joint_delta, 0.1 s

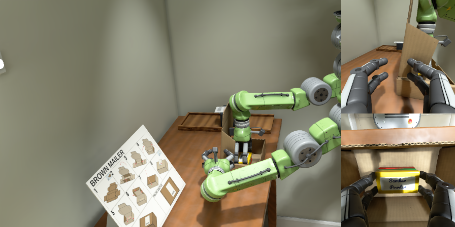R joints -27 -11 78 30 40 -119 -23, 479 6 820, 1 0 -100, -1 100 0, 89, tips 18 -53 147, 18 52 147, -18 51 147, -18 -53 147. L joints 24 5 46 27 127 -128 31, 547 143 898, 19 -98 -9, -98 -19 -1, 42, tips 18 27 146, 18 -31 146, -18 -31 146, -18 29 146. Torso joints 679. Base. Camera 189 1411 1638, 36 -85 -38, -93 -34 -12

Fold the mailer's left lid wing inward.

R501502492500498506495485t500521499i500467497m500467497r500535497 L491467515522504512483504t500504501i500500500m500499500r500503500 B500500500
